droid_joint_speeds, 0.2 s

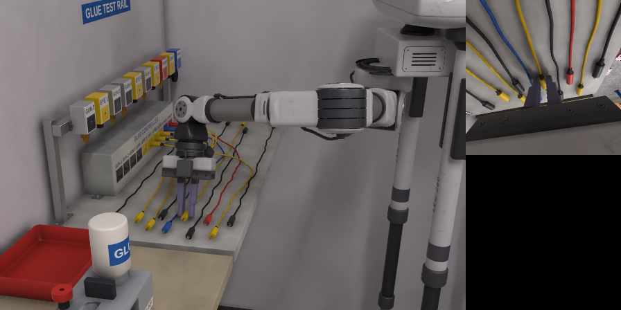R joints -69 105 96 113 -84 -90 -122, 698 180 18, 7 35 -93, -98 20 1, 12. Torso joints 574. Base. Camera 588 1285 573, 1 -93 -36, -100 0 -1

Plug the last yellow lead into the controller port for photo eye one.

[-0.10, 0.12, -0.21, 0.06, -0.12, -0.02, 0.35, 1.00, 0.000, 0.000, 0.000, 0.00]
